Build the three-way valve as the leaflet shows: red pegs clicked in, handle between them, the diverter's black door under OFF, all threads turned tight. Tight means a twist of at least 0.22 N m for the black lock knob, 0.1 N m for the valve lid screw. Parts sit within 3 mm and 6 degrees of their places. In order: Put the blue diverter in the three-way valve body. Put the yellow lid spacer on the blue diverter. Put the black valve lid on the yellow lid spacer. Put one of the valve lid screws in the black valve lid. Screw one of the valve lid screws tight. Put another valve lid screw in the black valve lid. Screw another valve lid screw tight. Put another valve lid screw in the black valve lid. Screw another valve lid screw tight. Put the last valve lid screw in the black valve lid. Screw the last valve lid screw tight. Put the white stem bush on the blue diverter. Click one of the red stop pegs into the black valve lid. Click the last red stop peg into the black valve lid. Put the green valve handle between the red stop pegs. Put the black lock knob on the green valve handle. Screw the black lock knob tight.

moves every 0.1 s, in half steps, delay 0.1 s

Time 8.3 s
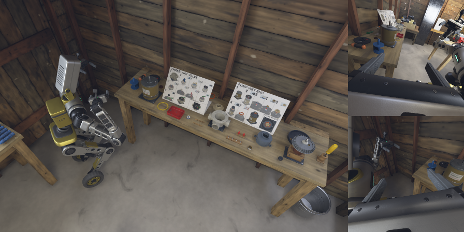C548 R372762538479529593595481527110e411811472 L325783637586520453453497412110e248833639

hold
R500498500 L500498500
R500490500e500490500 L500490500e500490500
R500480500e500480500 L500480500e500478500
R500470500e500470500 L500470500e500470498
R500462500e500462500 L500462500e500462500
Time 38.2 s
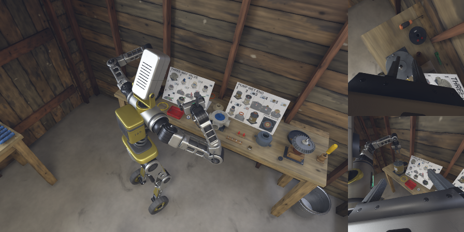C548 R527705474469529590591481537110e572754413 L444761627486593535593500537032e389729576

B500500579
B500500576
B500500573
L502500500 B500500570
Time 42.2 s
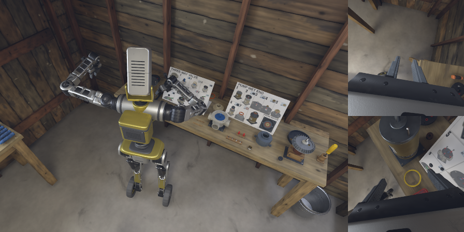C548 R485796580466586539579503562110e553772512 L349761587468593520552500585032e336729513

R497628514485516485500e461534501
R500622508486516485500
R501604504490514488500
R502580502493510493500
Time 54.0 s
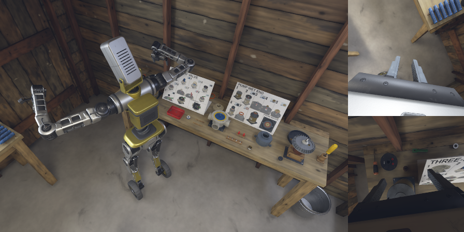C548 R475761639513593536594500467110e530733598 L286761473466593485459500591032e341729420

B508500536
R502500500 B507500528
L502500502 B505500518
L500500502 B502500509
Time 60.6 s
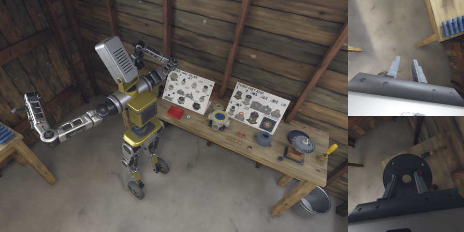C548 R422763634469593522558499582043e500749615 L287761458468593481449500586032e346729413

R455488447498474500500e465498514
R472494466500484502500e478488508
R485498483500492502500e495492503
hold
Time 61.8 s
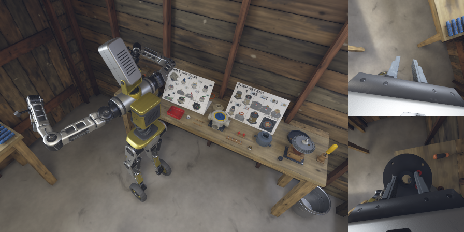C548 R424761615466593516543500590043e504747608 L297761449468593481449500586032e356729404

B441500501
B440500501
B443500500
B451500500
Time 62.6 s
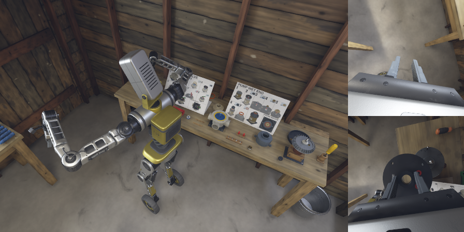C548 R452761590465592516543500590043e533747583 L326761424467593481449500586032e385729379

B501500491
R500500500 B501500483
B500500475
L500500502 B499500467
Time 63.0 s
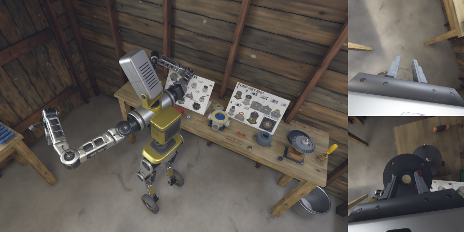C548 R458761592466593518547500588043e538747581 L323761432467593482453500588032e380729384

R502500500 B499500460
B500500454
B500500448
L500500502 B500500443
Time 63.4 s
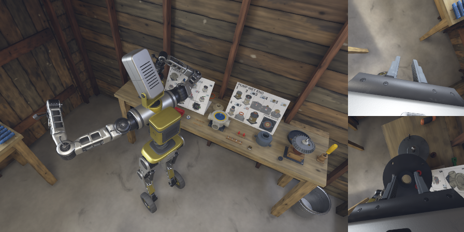C548 R476761594469593522558500581043e554747572 L321761455465593487466500594032e370728399

B500500437
R502498500 B500500432
B500500428
B500500425
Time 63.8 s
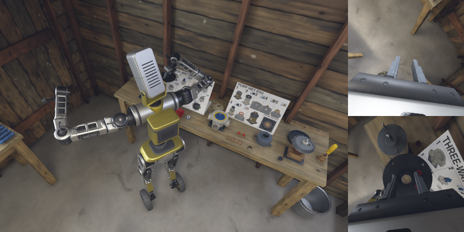C548 R503761593474593528574500568043e575747556 L322761489463593494485500599032e360728424

B500500422
B500500419
L502500502 B500500418
B500500417
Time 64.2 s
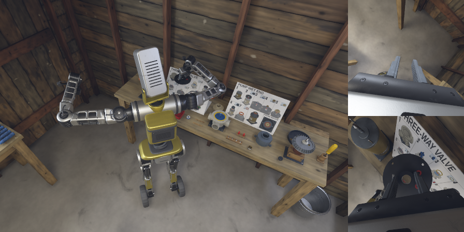C548 R534761585482593533588500548043e595747531 L334761527463593504510500600032e354728456

B500500417
B500500417
B500500419
B500500420
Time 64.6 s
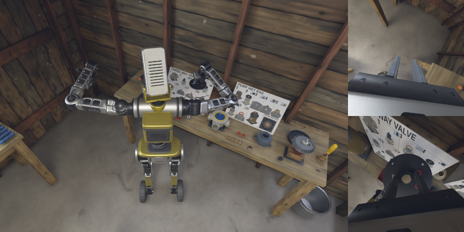C548 R563761569491593537597500524043e608747502 L354761563465593513534500594032e356728489

B500500423
B500500426
L498498498 B500500430
B500500435
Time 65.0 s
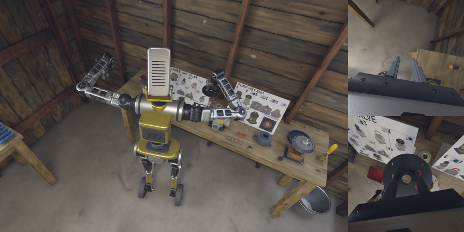C548 R585761548499593538600500502043e614747473 L380761590468593520555500584032e365728517

B500500440
B500500445
B500500451
B500500458
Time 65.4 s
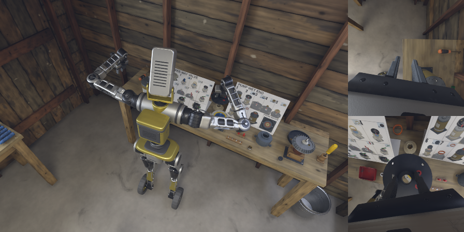C548 R598761530505593538599500485043e614747451 L403761606472593525568500573032e376728536

L498502500 B500500465
B500500471
R500500502 L498500500 B500500478
B500500486
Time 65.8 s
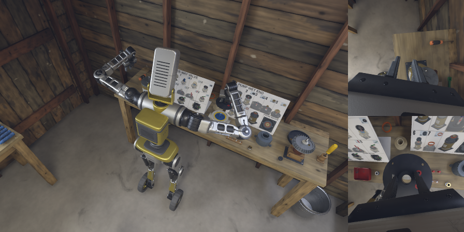C548 R603761520509593537597500476043e612747439 L416761613475593528575500567032e383728546

R498500502 L496500499
hold
hold
hold
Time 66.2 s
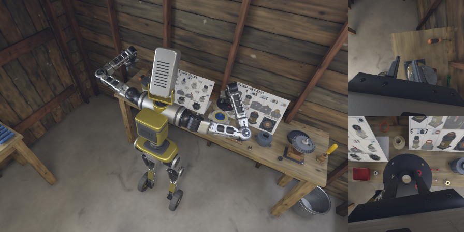C548 R603761519509593537597500475043e612747438 L417761613475593528575500566032e383729547

hold
R501508516
R502522533
R502546545
R503568549
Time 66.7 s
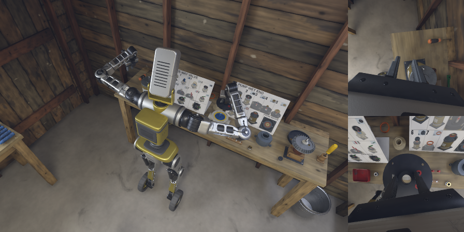C548 R604764524509593537597500475043e611750443 L417761613475593528575500566032e383729546

R502590543500498500500
R502600535
R502600523
R502592513
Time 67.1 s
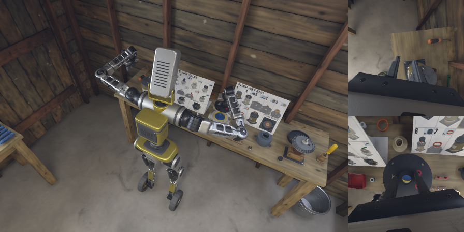C548 R604784533509593536597500476043e609758445 L417761613475593528575500566032e383729547

R499572504
R500552500
R500536500
R500526500
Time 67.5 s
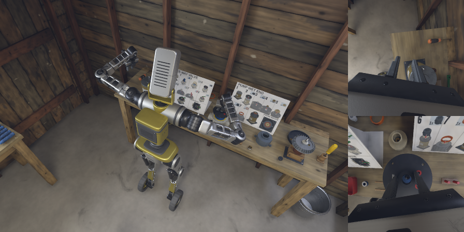C548 R605799534509593537597500476043e607762443 L417761613475593528575500566032e383729547

R500512498
hold
R500498500
hold
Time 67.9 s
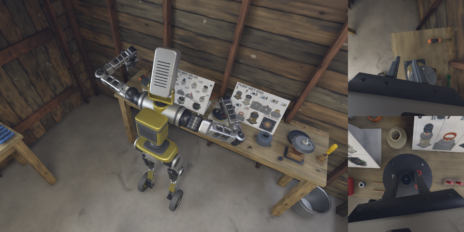C548 R604801534509593537597500476043e607763443 L417761613475593528575500566032e383729547

R500500500
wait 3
R500508500500498498500
R498518502
R498526502
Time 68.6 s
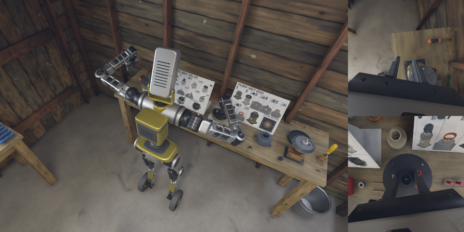C548 R604803534509593537597500477043e607763443 L417761613475593528575500566032e383729547

R500526500
R500524498
R500518500
R500514500
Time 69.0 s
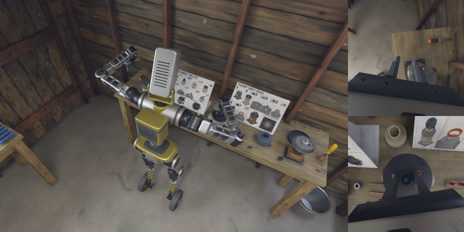C548 R604808534509592537597500477043e606765442 L417761613475593528575500566032e383729547

R500510500
R500506500
hold
hold
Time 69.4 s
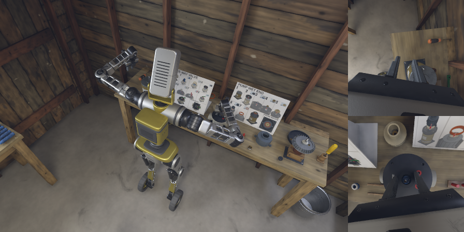C548 R604810534509592537597500477043e606765442 L417761613475593528575500566032e383729547

R500500500500500500513
hold
hold
hold
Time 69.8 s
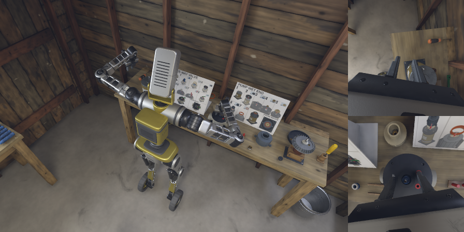C548 R604810534509592537597500477056e606765442 L417761613475593528575500566032e383729547

R500490500
R500472500
R501454494498492500466
R504440480492476500500
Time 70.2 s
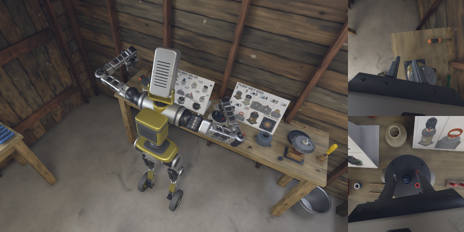C548 R604805533508593537598500479048e607763442 L417761613475593528575500566032e383729547

R514442456487456502500
R529458424482440501500
R539486402478432498500
R542514394478430496500
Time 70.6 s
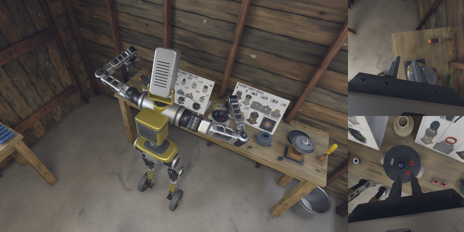C548 R610796518496597525598499520022e610753433 L417761613475593528575500566032e383729547

R539544400479428492500
R537568413481428490500
R531586431482430488500
R523596451485432485500
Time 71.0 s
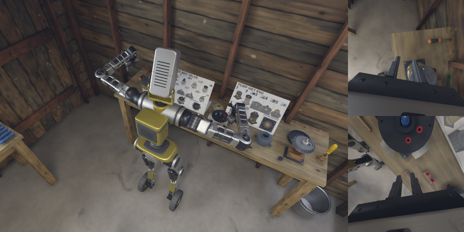C548 R618809499494599508574499567022e608749424 L417761613475593528575500566032e383729546

R513590472488442486500
R507572487492460490500
R503552496495480495500
R500536500498492498500
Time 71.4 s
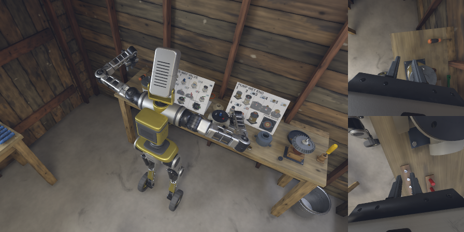C548 R620825495500600500550500587022e608754426 L417761613475593528575500566032e383729547

R500522500
hold
hold
hold
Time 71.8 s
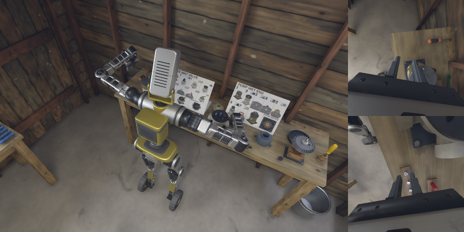C548 R620828495500600500549500587022e607755427 L417761613475593528575500566032e383729547

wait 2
R500512502
R497524504500502500500
R498526502
R500518500
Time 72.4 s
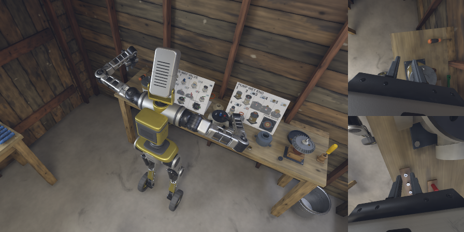C548 R619832496500600500550500587022e607757428 L417761613475593528575500566032e383729547

hold
hold
R500500500500500500478
hold
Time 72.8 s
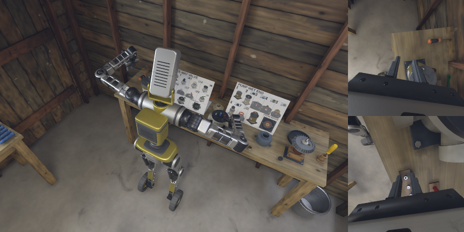C548 R619833496500600500550500587022e607757428 L417761613475593528575500566032e383729547

hold
hold
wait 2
R500480500500498500500
R500454502500494500500
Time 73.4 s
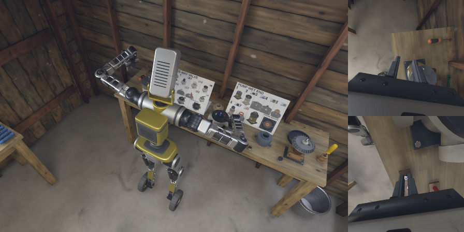C548 R619833496500600500550500587010e607757427 L417761613475593528575500566032e383729547

R500426510500474500500
R498408520500454500500
R498400542500440500500
R498404567500434500500
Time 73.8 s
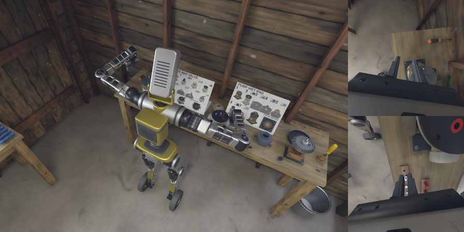C548 R619816499500600500527499596009e609752429 L417761613475593528575500566032e383729547

R497422591498432500500
R494444605498432500500
R495468615500434500500
R497490613500436500500
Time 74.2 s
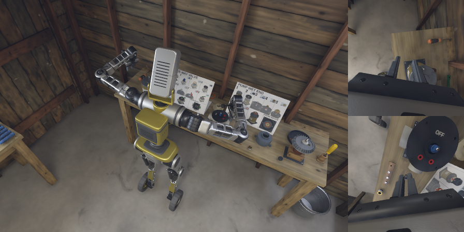C548 R618800519500600500476500597010e610756452 L417761613475593528575500566032e383729547

R497516589500448498500
R497534558500462498500
R499538528502480498500
R500532508
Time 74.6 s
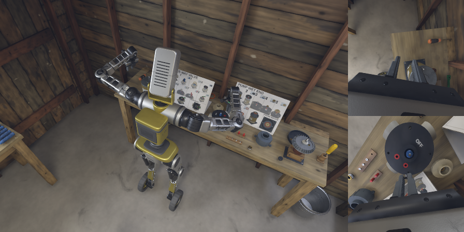C548 R618804536500600499444501583010e606757466 L417761613475593528575500566032e383729547

R500518500
R500506500
hold
hold
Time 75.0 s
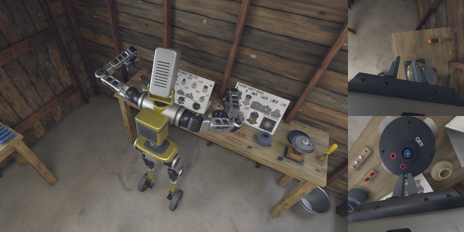C548 R618807537501600500444500583010e606758466 L417761613475593528575500566032e383729547

hold
R500504498
R500508498
R500510498
R500510498
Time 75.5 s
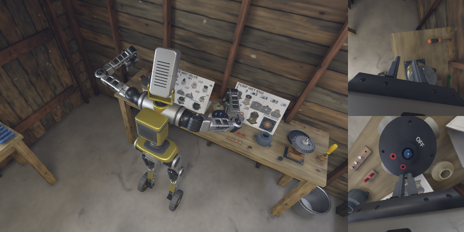C548 R618809536500600500444500583010e606759465 L417761613475593528575500566032e383729547

R502512500
R502510500
R502506498
hold
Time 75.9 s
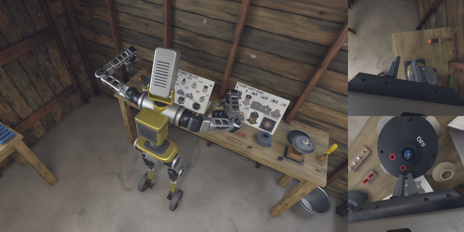C548 R618810536500600500444500583010e606759465 L417761613475593528575500566032e383729547

hold
R502504500500546500500
R502504498500594500500
R502504498500612500500
R502504498498614500500
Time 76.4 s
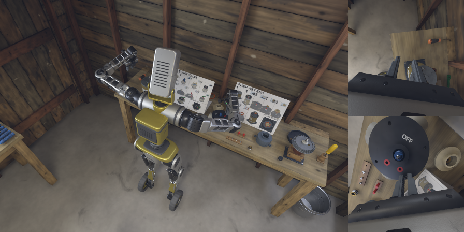C548 R618810537500600500495500600010e605760465 L417761613475593528575500566032e383729546

R502504498498614500500e491518506
R502504498500614500500
R502504498500614500500
R500504498498614500500
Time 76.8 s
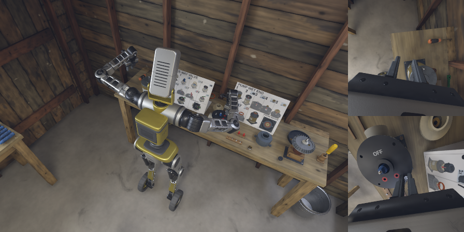C548 R618810537500600500571500570010e604764466 L417761613475593528575500566032e383729547

R500504498498614500500
R500504498500614500500e487520504
R500504498500614500500
R500504498498614502500
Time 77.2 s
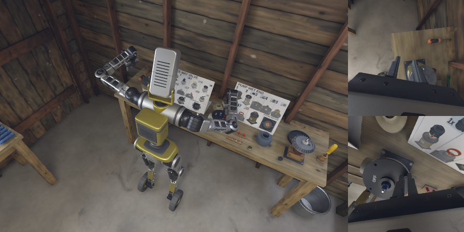C548 R618810537500600500600500493010e601767467 L417761613475593528575500566032e383728547

R500504498498614502500
R500504498498614500500
R500504498498614500500e494510501
R500504498500614500500e500502498
